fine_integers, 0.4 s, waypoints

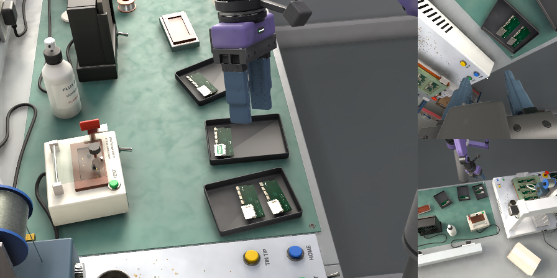R 347 232 211, -19 42 -89, -27 -89 -36, 54. Camera 220 874 833, 20 -66 -72, -97 -25 -3
34680,23155,21125,-26929,3160,3452,5400

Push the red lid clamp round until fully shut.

45886,20479,19875,-28586,-1254,-1069,1339
